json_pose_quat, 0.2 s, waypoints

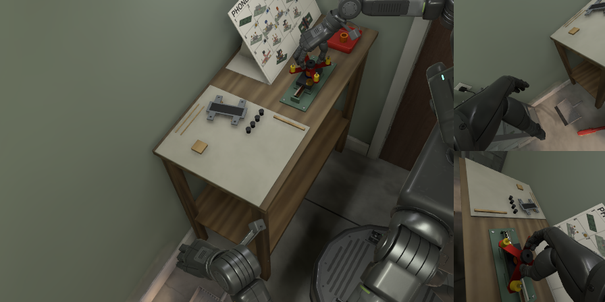R 531 -318 922, 2 2 -100, 68 73 3, 39, tips 15 20 124, 24 74 126, 7 74 125, -10 40 66, -22 39 59. L 395 428 987, 0 0 -100, -100 0 0, 96, tips 15 12 123, 21 -106 124, 4 -106 125, -13 -107 122, -28 -104 102. Base. Camera 114 592 1926, 38 -40 -84, -82 -57 -10
{"right": {"position": [0.531, -0.318, 0.922], "rotation": [0.007, 0.365, 0.931, 0.013], "gripper": 0.039, "thumb": [0.015, 0.020, 0.124], "index": [0.024, 0.074, 0.126], "middle": [0.007, 0.074, 0.125], "ring": [-0.010, 0.040, 0.066], "little": [-0.022, 0.039, 0.059]}, "left": {"position": [0.395, 0.428, 0.987], "rotation": [0.001, 0.707, -0.707, 0.000], "gripper": 0.096, "thumb": [0.015, 0.012, 0.123], "index": [0.021, -0.106, 0.124], "middle": [0.004, -0.106, 0.125], "ring": [-0.013, -0.107, 0.122], "little": [-0.028, -0.104, 0.102]}, "base": [0.000, 0.000, 0.000]}

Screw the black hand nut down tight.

{"right": {"position": [0.531, -0.319, 0.922], "rotation": [0.006, 0.198, 0.980, 0.018], "thumb": [0.015, 0.019, 0.124], "index": [0.024, 0.073, 0.126], "little": [-0.021, 0.039, 0.059]}, "left": {"position": [0.396, 0.428, 0.987]}}
